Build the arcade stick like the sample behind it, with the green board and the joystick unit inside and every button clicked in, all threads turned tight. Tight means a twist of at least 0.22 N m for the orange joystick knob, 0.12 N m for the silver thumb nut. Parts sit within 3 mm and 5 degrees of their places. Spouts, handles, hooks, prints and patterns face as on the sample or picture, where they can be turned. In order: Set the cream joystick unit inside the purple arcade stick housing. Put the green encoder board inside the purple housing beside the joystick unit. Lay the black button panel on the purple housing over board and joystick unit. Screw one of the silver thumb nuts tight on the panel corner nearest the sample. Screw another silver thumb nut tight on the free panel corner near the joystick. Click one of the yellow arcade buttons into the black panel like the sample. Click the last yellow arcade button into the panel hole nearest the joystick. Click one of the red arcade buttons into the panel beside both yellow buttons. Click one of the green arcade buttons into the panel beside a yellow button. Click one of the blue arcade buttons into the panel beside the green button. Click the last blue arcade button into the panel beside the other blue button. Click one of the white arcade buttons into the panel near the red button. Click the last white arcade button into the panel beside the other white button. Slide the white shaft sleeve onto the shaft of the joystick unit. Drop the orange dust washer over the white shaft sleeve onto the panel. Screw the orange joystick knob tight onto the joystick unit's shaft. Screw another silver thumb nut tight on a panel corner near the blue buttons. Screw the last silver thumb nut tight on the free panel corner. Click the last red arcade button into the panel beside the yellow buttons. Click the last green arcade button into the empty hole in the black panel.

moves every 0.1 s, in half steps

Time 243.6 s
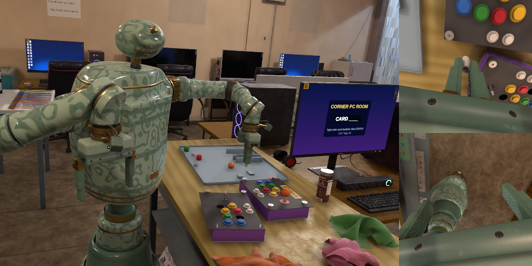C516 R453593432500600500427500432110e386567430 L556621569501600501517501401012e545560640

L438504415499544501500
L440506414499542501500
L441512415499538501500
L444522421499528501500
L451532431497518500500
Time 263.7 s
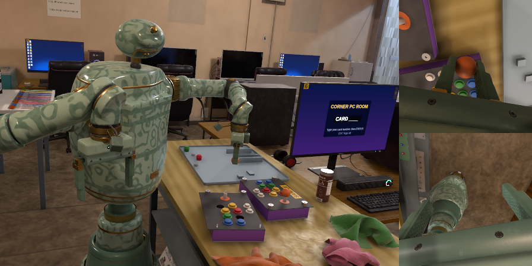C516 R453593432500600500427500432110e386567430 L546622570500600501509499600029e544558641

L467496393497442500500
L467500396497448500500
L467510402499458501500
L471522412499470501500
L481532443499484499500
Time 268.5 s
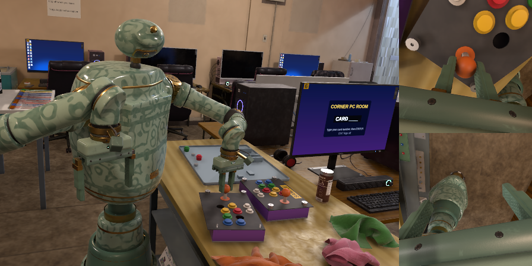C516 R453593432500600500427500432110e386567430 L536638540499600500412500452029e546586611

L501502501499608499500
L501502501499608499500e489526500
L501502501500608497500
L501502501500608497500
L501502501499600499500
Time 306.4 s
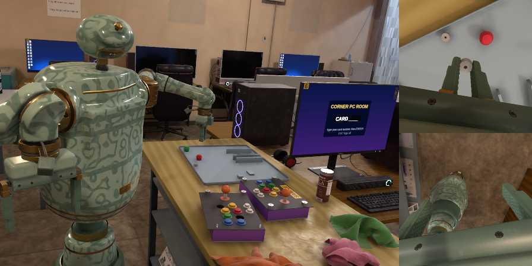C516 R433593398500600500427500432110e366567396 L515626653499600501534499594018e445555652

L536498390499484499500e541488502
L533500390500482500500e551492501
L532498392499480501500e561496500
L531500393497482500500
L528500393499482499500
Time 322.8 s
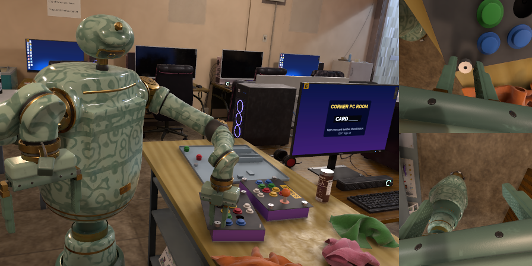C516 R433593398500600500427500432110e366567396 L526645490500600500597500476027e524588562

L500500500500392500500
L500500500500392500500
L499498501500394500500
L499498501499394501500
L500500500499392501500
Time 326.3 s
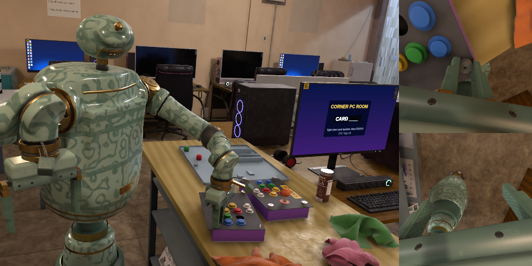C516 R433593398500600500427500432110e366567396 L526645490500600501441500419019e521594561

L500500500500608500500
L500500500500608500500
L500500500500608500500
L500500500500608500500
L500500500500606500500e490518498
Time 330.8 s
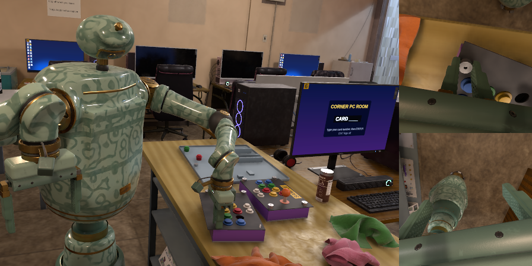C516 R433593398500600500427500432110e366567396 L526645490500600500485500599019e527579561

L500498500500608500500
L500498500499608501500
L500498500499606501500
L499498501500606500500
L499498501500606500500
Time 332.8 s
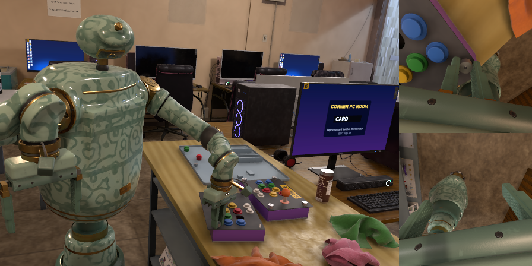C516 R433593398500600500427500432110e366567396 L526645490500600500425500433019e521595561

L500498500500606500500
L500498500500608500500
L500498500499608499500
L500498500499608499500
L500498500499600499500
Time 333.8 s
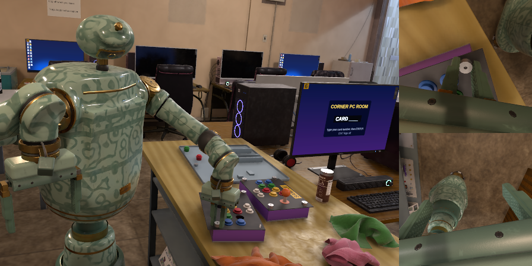C516 R433593398500600500427500432110e366567396 L526645490500600501411500546019e519599561

L500498500499484499508e497506500
L500498500500448500500
L499500501500412500500
L499500501500396500500
L499500501500392500500
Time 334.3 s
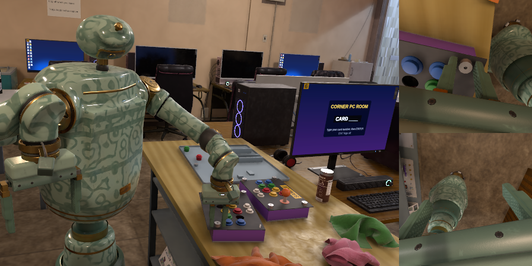C516 R433593398500600500427500432110e366567396 L526645490500600500401500489027e520597561

L500500500500392500500
L500500500500394500500e504492502
L500498500500392500500
L499498501500392500500
L499498501500392500500
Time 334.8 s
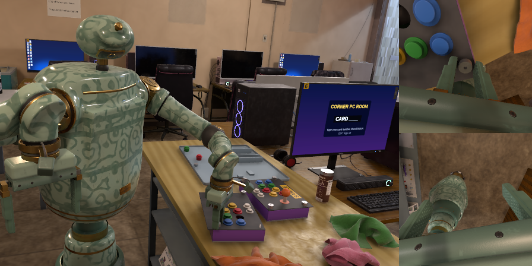C516 R433593398500600500427500432110e366567396 L526645490500600500469500405027e522594561

L500500500500394500500
L500500500500392500500e504492502
L500498500500392500500
L499498501500394500500
L499500501500394500500
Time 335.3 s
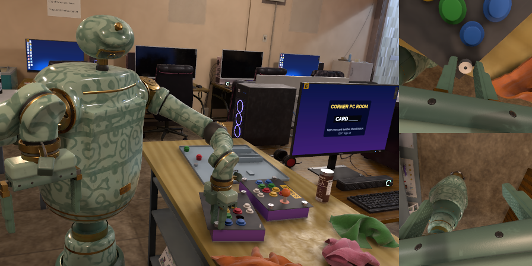C516 R433593398500600500427500432110e366567396 L526645490500600500566500424027e523590562

L500498500500392500500
L500498500500392500500
L500498500500394500500e503492500
L499500501499394501500
L499500501499394501500
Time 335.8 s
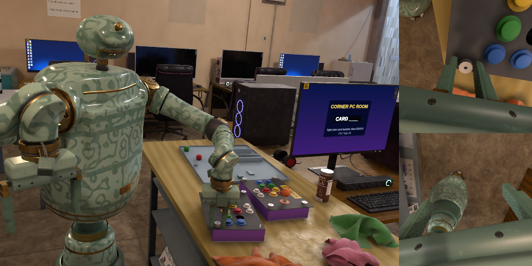C516 R433593398500600500427500432110e366567396 L526645490500600500598500517027e525587562

L500498500500392500500
L500498500500392500500
L499500501501392501500
L500498500500392500500
L500500500500394500500
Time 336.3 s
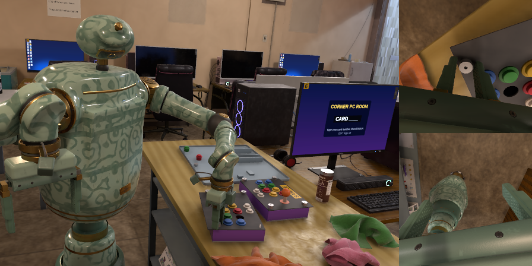C516 R433593398500600500427500432110e366567396 L526645490500600500535500594027e526582561

L499500501500392500500e503492500
L499498501500392500500
L501498501500392500500
L500498500500402500473
L499500501500444500500
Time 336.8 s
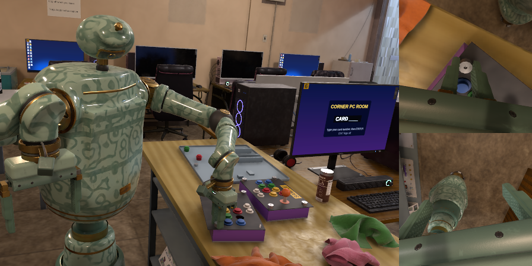C516 R433593398500600500427500432110e366567396 L526645490500600501444499583019e528578561

L500498500499494501500
L500498500500548500500
L500498500499590499500
L500498500499606501500
L500498500499606501500
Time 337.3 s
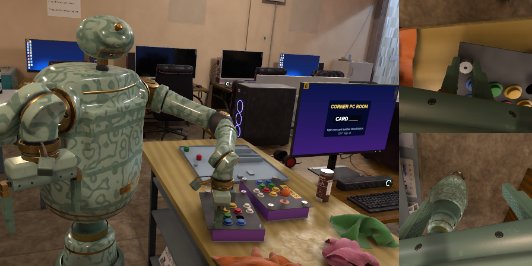C516 R433593398500600500427500432110e366567396 L526645490500600501505499600019e527580561

L500498500499606501500
L499498501499608501500
L499498501499608501500
L499498501499608501500e493522504
L499500501499608501500
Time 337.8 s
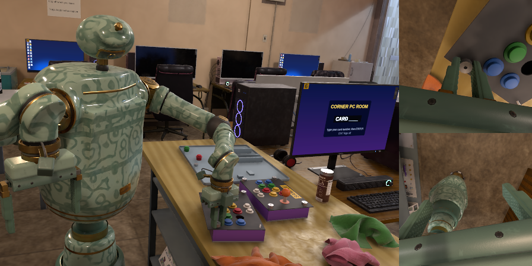C516 R433593398500600500427500432110e366567396 L526645490500600501589499546019e526584561

L499500501499606501500
L499500501499606501500
L499500501500608503500
L499498501500608503500
L499498501501608501500
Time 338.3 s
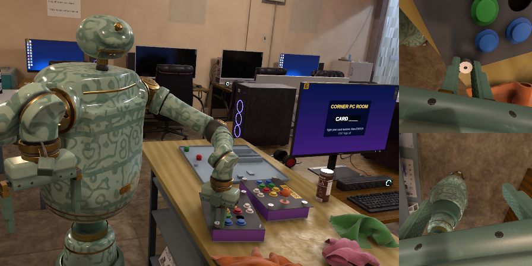C516 R433593398500600500427500432110e366567396 L526645490500600500585500448019e524588562

L500498500501608501500
L500498500501606501500
L501498501501608501500e490518498
L501498501501608501500
L500498500500606500500
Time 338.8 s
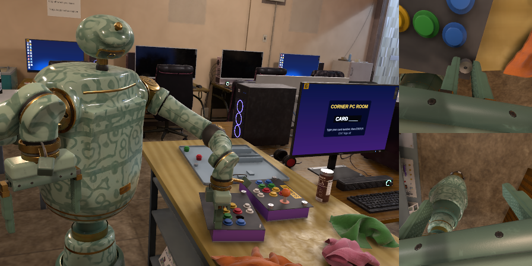C516 R433593398500600500427500432110e366567396 L526645490500600500509500400019e522593562

L500498500500608500500
L500498500501608499500
L500498500501608499500
L500498500500606500500
L500498500499608499500
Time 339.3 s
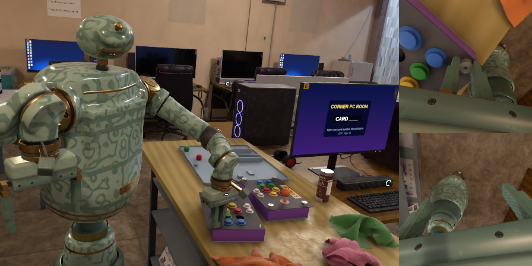C516 R433593398500600500427500432110e366567396 L526645490499600500413500450019e521595561

L500498500499608499500e490516498
L500498500499606499500
L500498500499606499500
L500498500499600499500
L500498500499562499500
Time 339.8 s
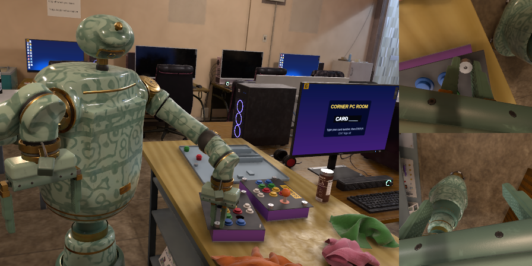C516 R433593398500600500427500432110e366567396 L526645490499600501409499542019e519598561

L500498500499520499500
hold
hold
L500498500499496499510
L500498500499486499508
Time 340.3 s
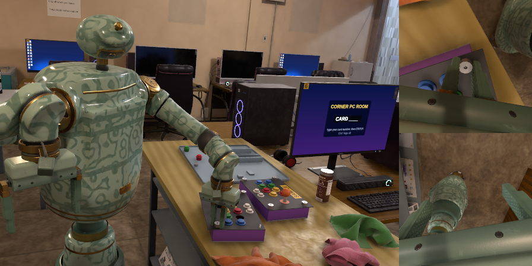C516 R433593398500600500427500432110e366567396 L526645490500600501410499543028e518599561

L500498500499454499500
L499500501499424499500e503498503
L500500500500410500500
L500500500500408500500
L500498500500408500500
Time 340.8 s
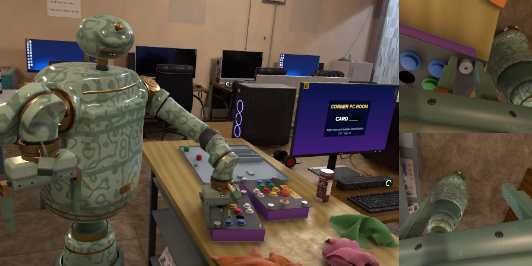C516 R433593398500600500426500432110e366567396 L526645490500600500405500470027e520597561

L499498501500408500500
L499498501500408500500
L500498500500408500500e503494500
L499500501500408500500
L499500501500416500473
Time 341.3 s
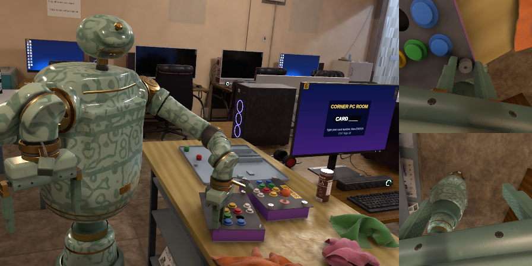C516 R433593398500600500427500432110e366567396 L526645490500600500462500407027e521594561

L500498500500452500500
L500498500500496500500
L500498500500540500500
L500498500500570500500
L500498500500582500500
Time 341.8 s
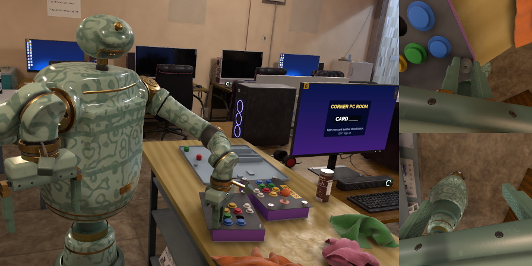C516 R433593398500600500427500432110e366567396 L526645490500600501442501419018e521594561

L500498500500582500500
L500498500500576500500
L500498500500568500500
L500498500500566500500e493514498
L500498500499560501500
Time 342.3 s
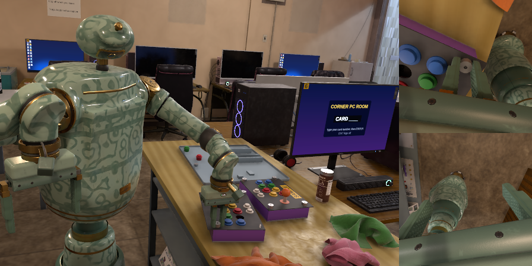C516 R433593398500600500427500432110e366567396 L526645490500600501404500474018e520597561

L500498500499538501500
hold
hold
L500498500500500500510
hold
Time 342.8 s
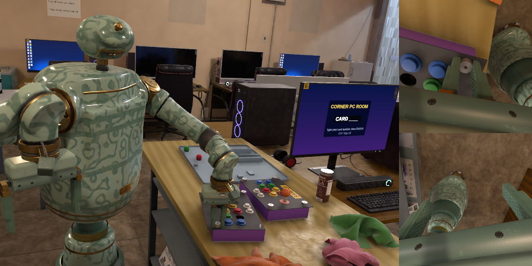C516 R433593398500600500427500432110e366567396 L526645490500600500401500484028e519597561

hold
hold
L499496501
L499476501500498500500
L501452507500494500500
L508438531500484500500
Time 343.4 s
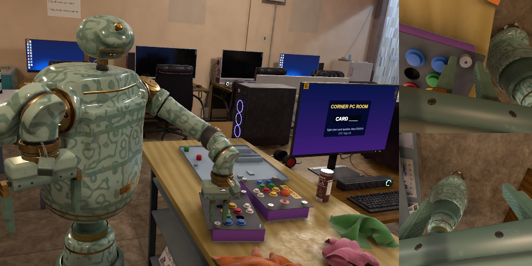C516 R433593398500600500427500432110e366567396 L526640490500600500402500482028e522594562

L513436560500476500500
L519450584500470500500
L523470600501466501500
L523486608501464501500
L520494611501464501500
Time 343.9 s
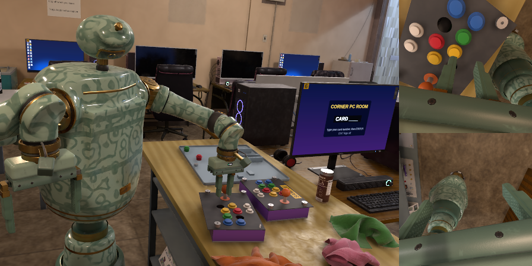C516 R433593398500600500427500432110e366567396 L531628513501600500411501455028e526584584

L519500612501464501500
L517500611501462501500e471490605
L515500611501460501500
L510502612500458500500
L507502612501458499500
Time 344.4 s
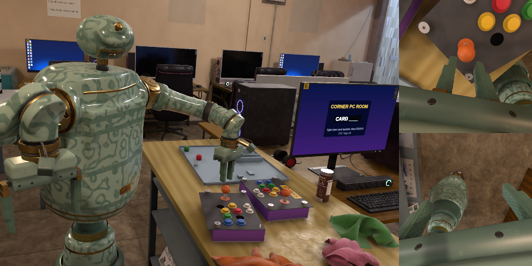C516 R433593398500600500427500432110e366567396 L535628541500600500430500428028e517579614

L503500610501460501500
L498498610501460501500
L493500612501458501500
L489500610500458500500
L485498609500460500500
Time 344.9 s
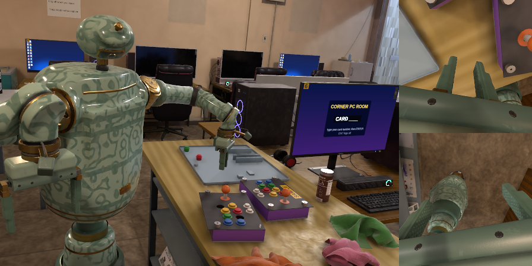C516 R433593398500600500427500432110e366567396 L535628572500600500464500407028e499566637

L479498606501460501500
L477500606501460501500
L471500605500462500500
L467500604500462500500
L464498604500462500500e420442515
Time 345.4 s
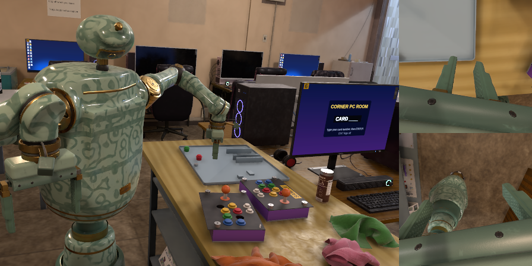C516 R433593398500600500427500432110e366567396 L528628601500600500501500400028e477545648

L461498604501462501500
L460502602501464501500
L458506601500466500500
L457516597500468500500
L458530592501470501500e459494501
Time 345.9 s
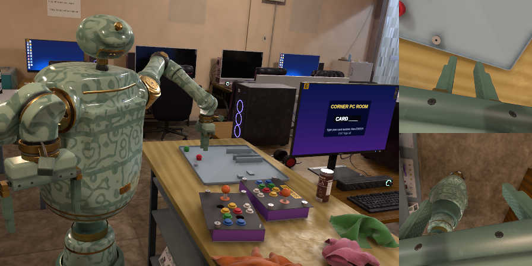C516 R433593398500600500427500432110e366567396 L515630632500600500539500408028e458534649

L466550577503476500500
L473566556501482499500
L485560531
L496542510501498501500
L500522500
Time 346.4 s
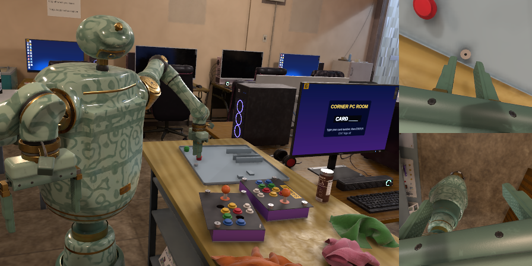C516 R433593398500600500426500432110e366567396 L509644645500600501551501414028e458538650

hold
hold
hold
hold
L500514500
L500528500
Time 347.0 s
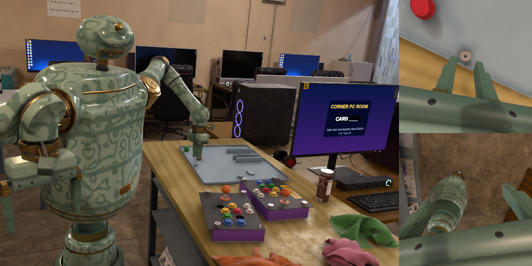C516 R433593398500600500427500432110e366567396 L509646645500600501551501414028e460539650

L500534500
L499534501
L499530501
L500524500
L500512500
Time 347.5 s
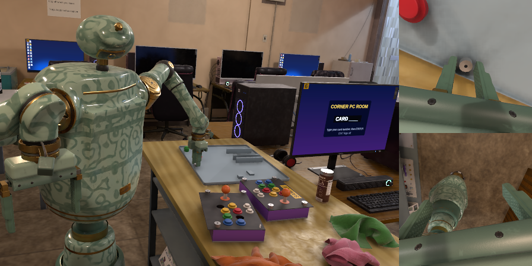C516 R433593398500600500427500432110e366567396 L509654645499600501551501414028e465544651

L500502500
hold
L499500499500500500472
hold
hold
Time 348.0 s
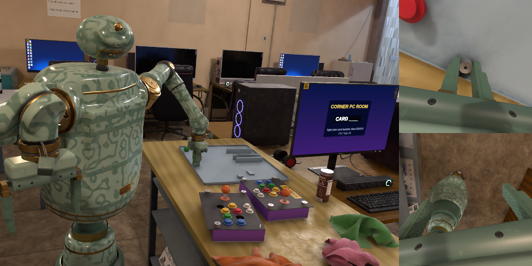C516 R433593398500600500427500432110e366567396 L509655645500600501551501414019e465544651

hold
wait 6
L499476499e480492502
L500448497
L502422496
L506408486500496500500
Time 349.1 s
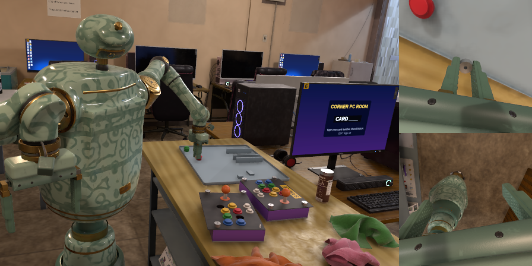C516 R433593398500600500427500432110e366567396 L509642644500600501552501414019e459539650

L516410462500484500500
L528424437499468501500
L536448419499452501500
L540470406499440501500e550500494
L543486400500432500500e562516496
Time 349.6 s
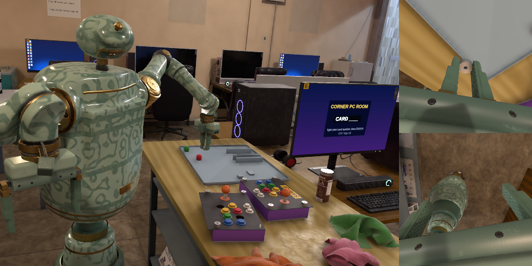C516 R433593398500600500427500432110e366567396 L519627624499600501582501442019e462532648

L543494400500430500500e571528496
L542498399500428500500
L540500400500424500500
L537500403499424499500
L536500405499424499500
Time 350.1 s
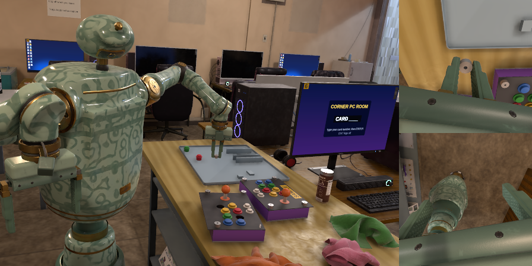C516 R433593398500600500427500432110e366567396 L530627596499600501600501509019e482545646

L535500406499424499500
L535500406500424500500
L533500407500424500500
L533500407500424500500e566590436
L530500407500426500500
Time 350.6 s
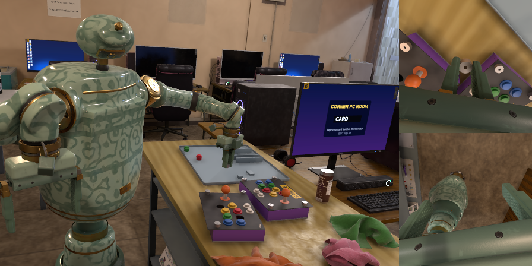C516 R433593398500600500427500432110e366567396 L540627570499600500568501573019e501574634

L530498407501426499500
L529498406501424499500
L529498406499424499500
L528500404499424499500
L526500403499426499500
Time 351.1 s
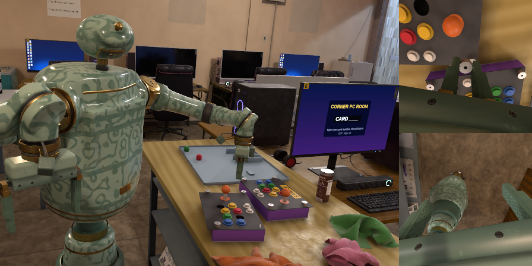C516 R433593398500600500427500432110e366567396 L548627544499600500504500600019e518582611

L526500400499424499500
L526500397500424500500e535500403
L525498396500426500500e529498400
L523500394499430499500e522494399
L523504394499432499500e514492396
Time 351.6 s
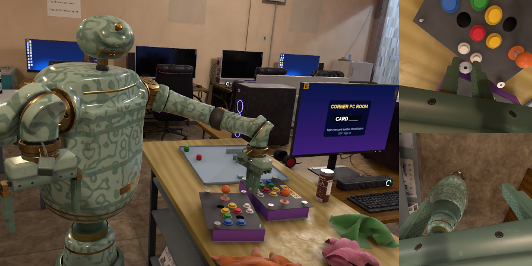C516 R433593398500600500427500432110e366567396 L556627515499600501439499579019e528581583

L523508397499436499500
L523520403499450499500
L520530414497466497500
L512536447497482497500
L505538482
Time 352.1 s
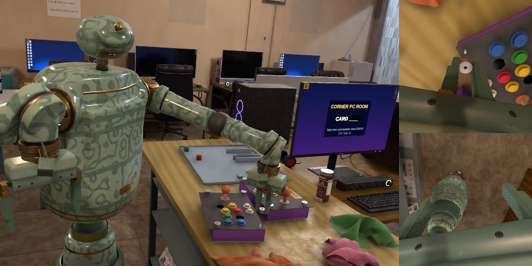C516 R433594398500600500427500432110e366567396 L561634493500600501416499554019e526580557

L501526499
hold
hold
hold
L499518501
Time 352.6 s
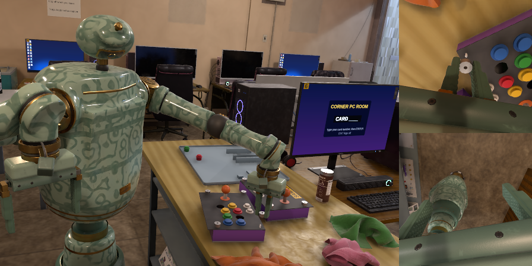C516 R433593398500600500427500432110e366567396 L561636493500600500416500554019e526581556

L500534503
L499532501
L499524501
L499520501
L499516501
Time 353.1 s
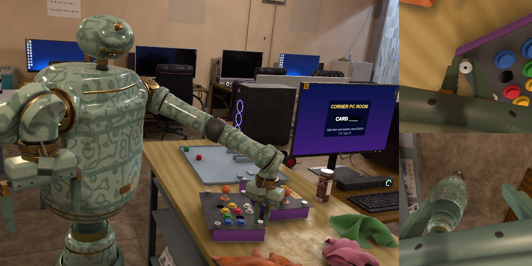C516 R433593398500600500426500432110e366567396 L561644494500600500416500554019e524585556

L500510500
hold
hold
hold
L500502500500544500500
L499502499500588500500
